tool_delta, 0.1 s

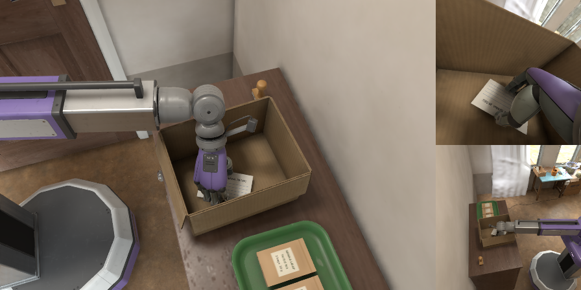R 7 782 320, 21 97 10, -18 13 -98, 54, tips 16 11 123, 21 78 123, 4 82 123, -13 81 119, -28 78 107. Camera 816, -1 87 48, 100 2 0

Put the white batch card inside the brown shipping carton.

R499500503500500500485t499503499i500500500m500497500r500499500l500500500
